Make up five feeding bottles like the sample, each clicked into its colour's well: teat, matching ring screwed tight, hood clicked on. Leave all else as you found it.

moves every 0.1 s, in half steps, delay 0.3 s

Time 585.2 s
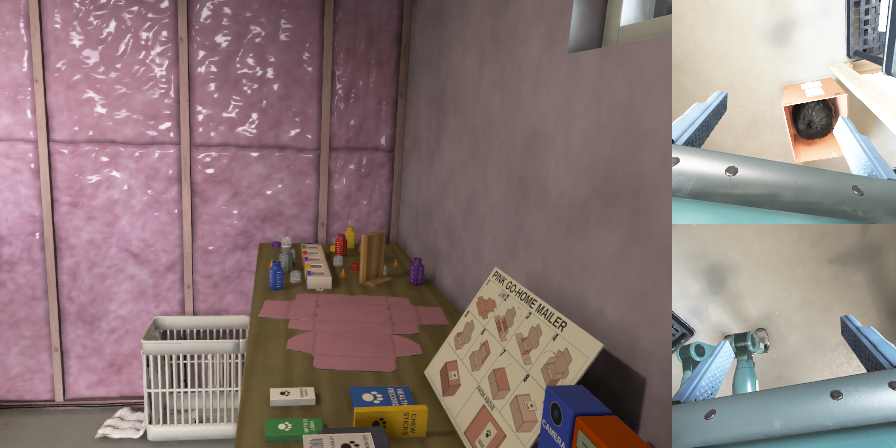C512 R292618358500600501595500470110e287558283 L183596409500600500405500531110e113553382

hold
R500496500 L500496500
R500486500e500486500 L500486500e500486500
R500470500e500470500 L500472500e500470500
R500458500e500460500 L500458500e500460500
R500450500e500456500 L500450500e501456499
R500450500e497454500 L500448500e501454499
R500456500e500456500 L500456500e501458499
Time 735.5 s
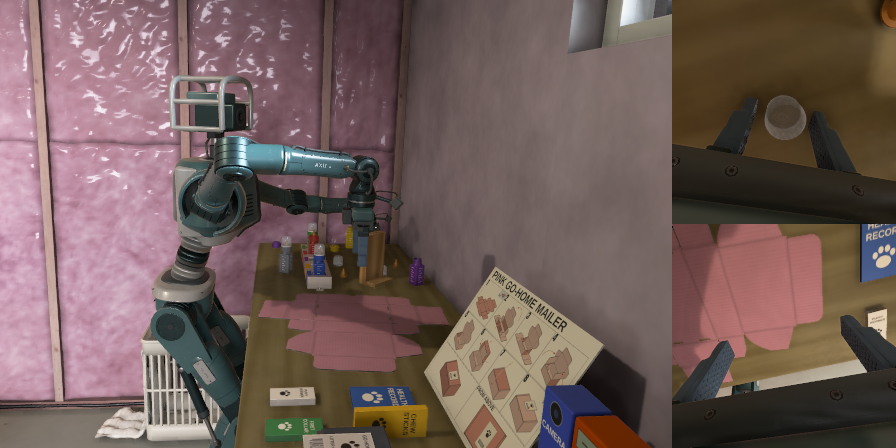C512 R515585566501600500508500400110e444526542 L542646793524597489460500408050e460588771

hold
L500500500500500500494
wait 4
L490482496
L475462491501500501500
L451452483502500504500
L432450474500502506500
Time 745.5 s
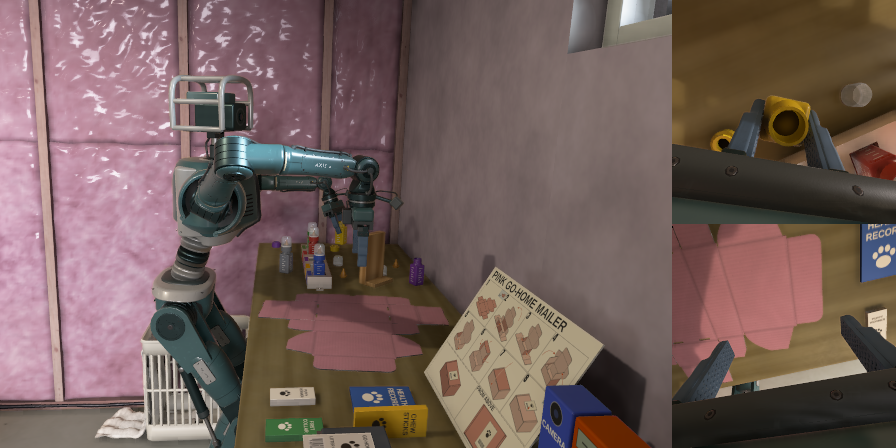C512 R515585566501600500507500400110e444526542 L506623793536591479449501414039e412574796

L464494379497548500500
L463494377499548499500
L463494377500546500500
L464494379499546501500
L466496383499544501500
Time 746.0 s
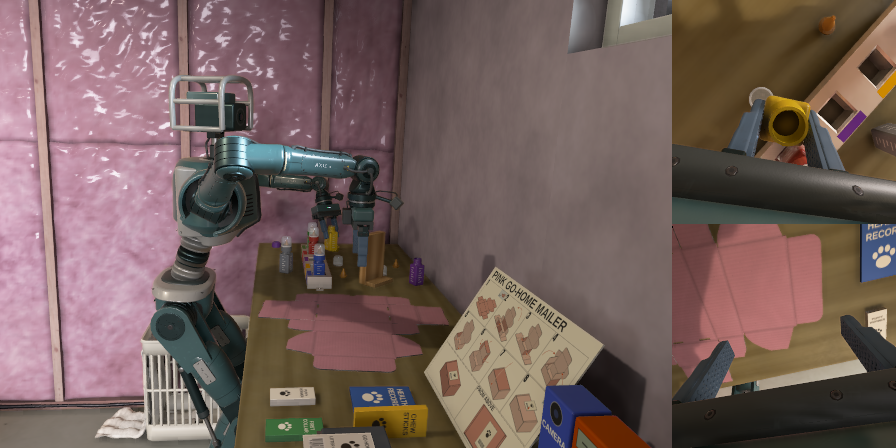C512 R515586566501600500508500400110e444526542 L495621759523591465417500444039e409569797

L466498391499542499500
L475510418497532500500
L483520447499520501500
L493516475
L498504493500502500500
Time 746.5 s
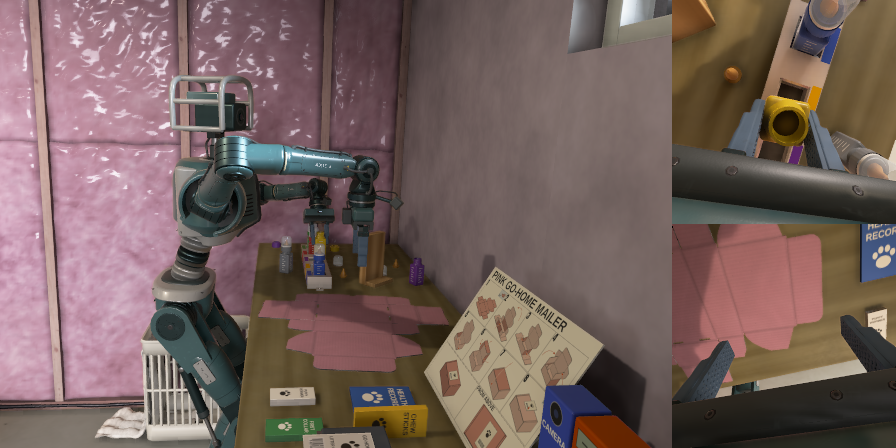C512 R515586566501600500508500400110e444526542 L485620727508591458402500482039e419585793

hold
hold
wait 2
L501510501
L500522503
L500522503
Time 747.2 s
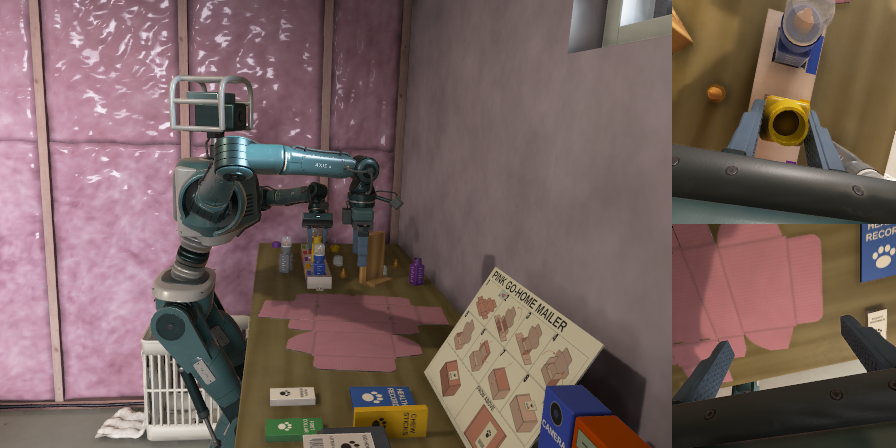C512 R515585566501600500508500400110e444526542 L483623722504590458401499488039e423589790

L500520500
L500526500
L500532500
L500532500
L500528500
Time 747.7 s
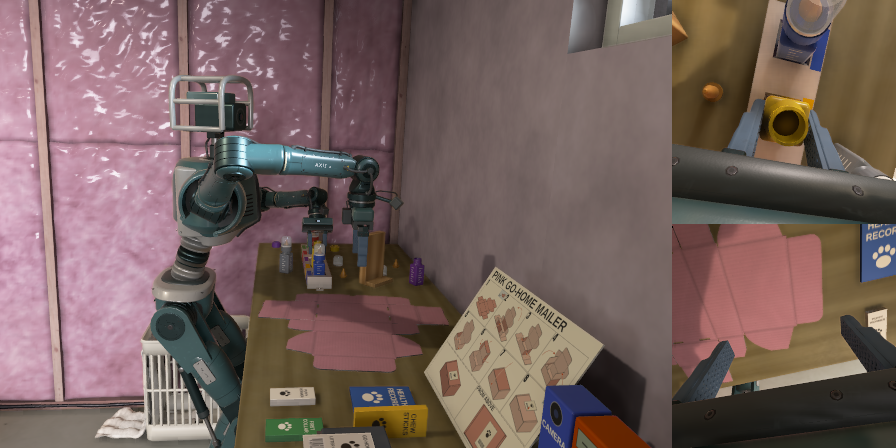C512 R515585566501600500508500400110e444526542 L483628723505590458401499488039e422590790

L499524501
L499520504
L499528504
L496534504503500503500
L496536504
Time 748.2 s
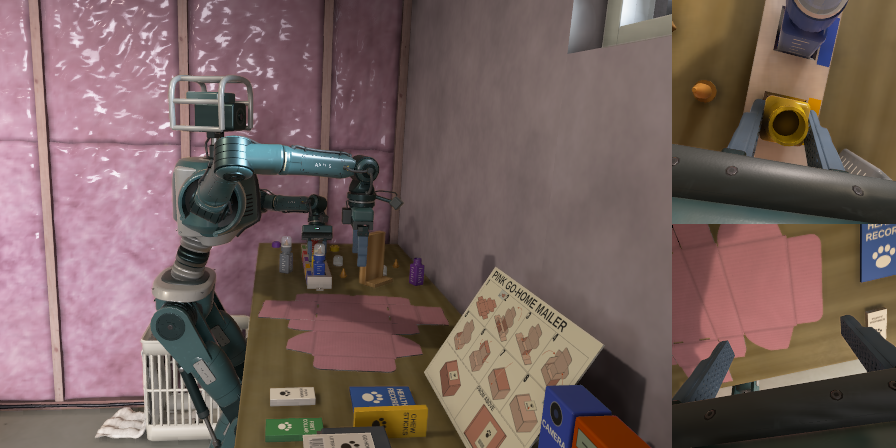C512 R515585566501600500508500400110e444526542 L483634723505590457401500488039e420592790

L497534506
hold
hold
L497518503501500501500
L499506501500500500518
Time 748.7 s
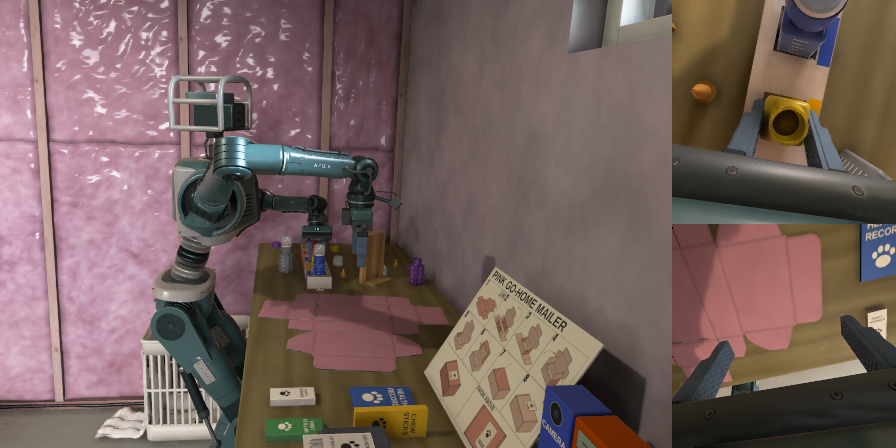C512 R515586566501600500508500400110e444526542 L483634723505590457401500488039e420592790

L500502500
hold
hold
hold
hold
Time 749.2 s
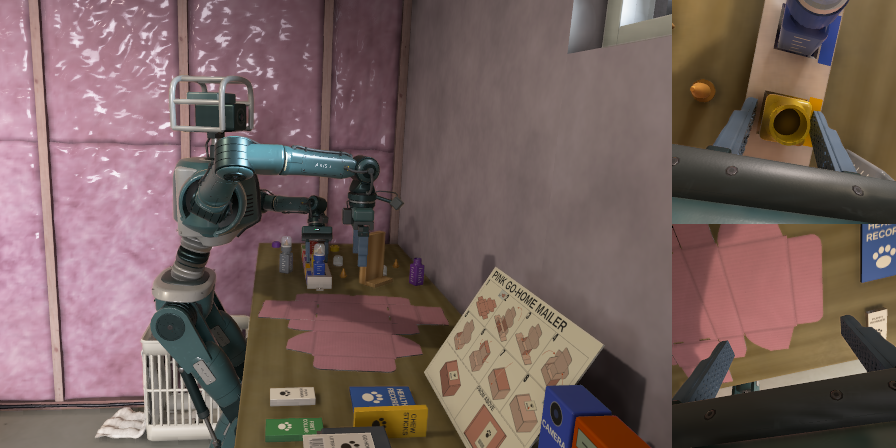C512 R515585566501600500508500400110e444526543 L483635723505590457401500488057e420592790

hold
L500476500
L500448500500500500480
L500422500
L506412500504502501500
L538442502520514502500
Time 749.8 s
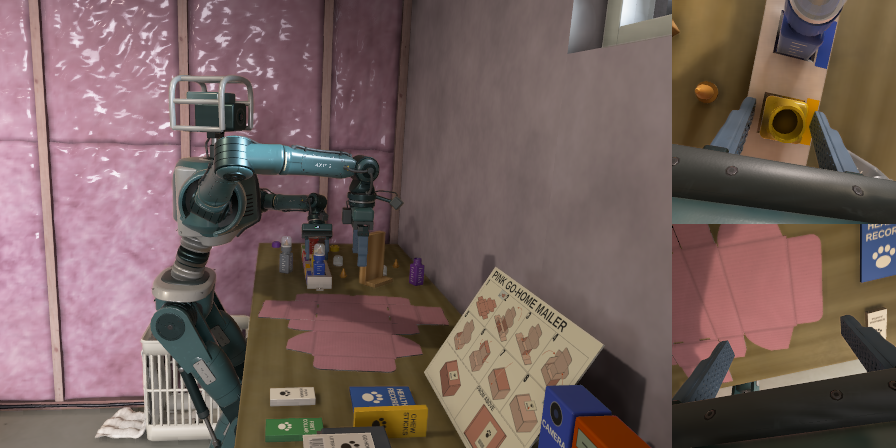C512 R515585566501600500508500400110e444526542 L483631723505590457401500488057e420591790

L575482506538524502500
L597514506550530502500e633496439
L594536507550530499500e611466449
L568562508537522498500e565468470
L540582506521512498500e526494483
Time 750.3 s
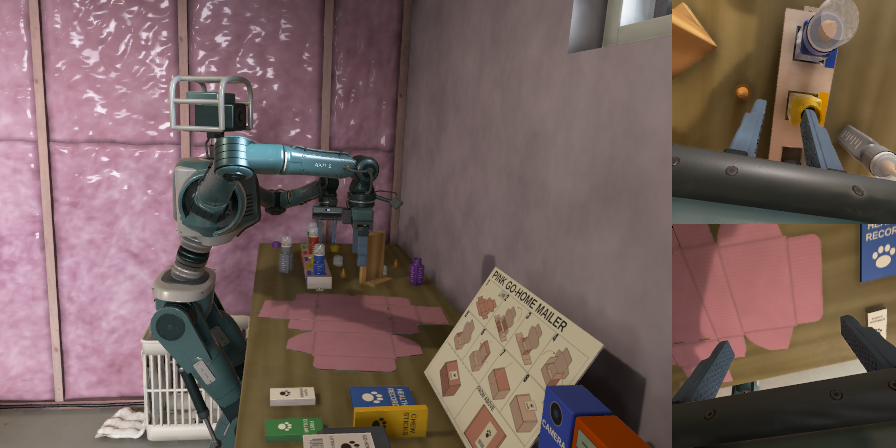C512 R515585566501600500508500400110e444526542 L495617723500597475400500501037e438592784

L519576506508506497500
L504556501503502497500
L500530500
hold
hold
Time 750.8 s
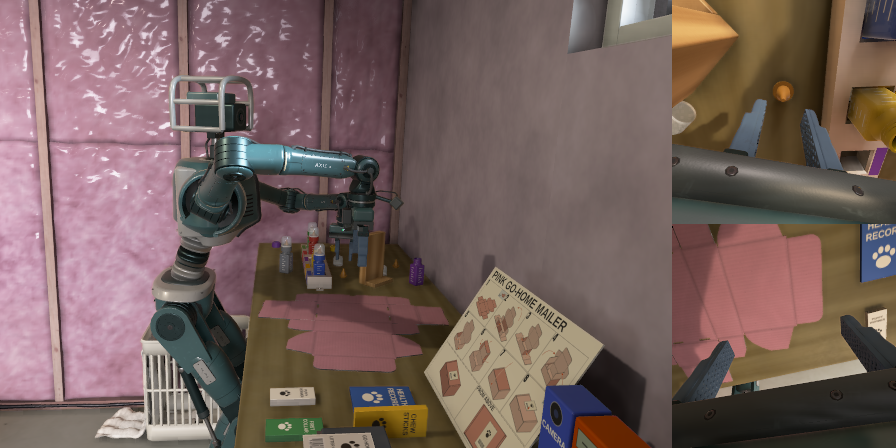C512 R515585566501600500508500400110e444526542 L508634725499600499401500516037e454588776

hold
L500516500
L501532499
L500538500
L500536500
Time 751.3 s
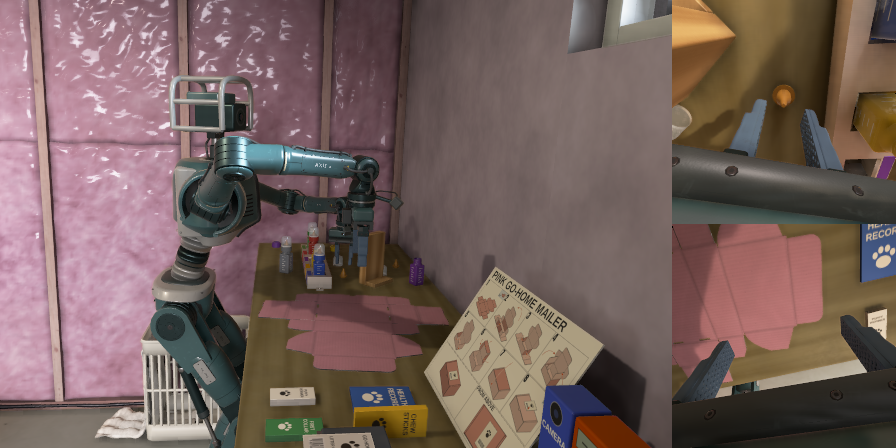C512 R515585566501600500508500400110e444526542 L508637725500600499401500516037e453589776

L500528500
L500520500
hold
L500504500
L500500500500500500477
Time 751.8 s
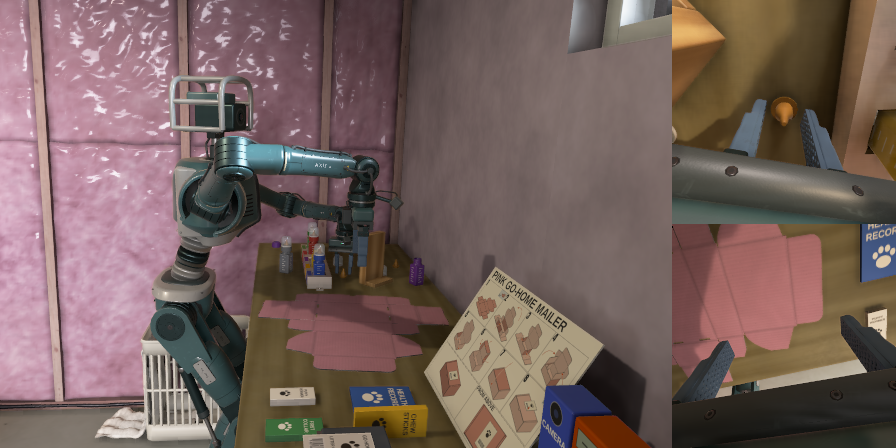C512 R515585566501600500508500400110e444526542 L508646724500600499401500516037e452592775

L500500500
hold
hold
hold
hold
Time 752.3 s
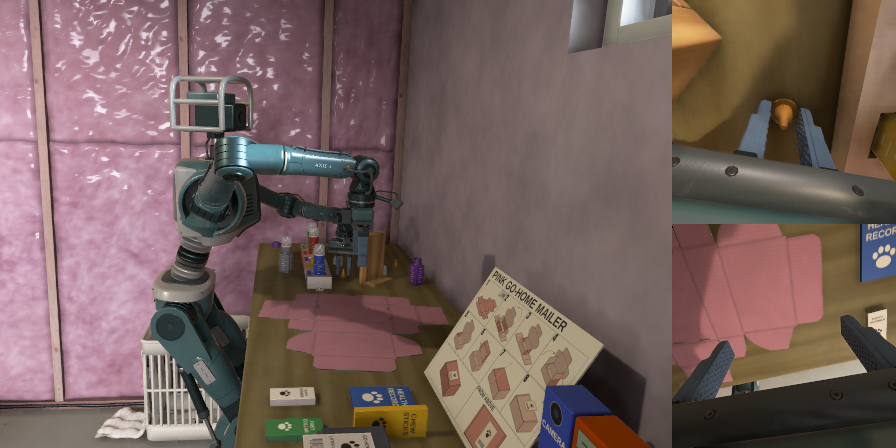C512 R515585566501600500508500400110e444526542 L508647725500600499401500516022e452593775

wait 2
L500476500
L497448500
L490420499
L482404500
L463402499e497454521
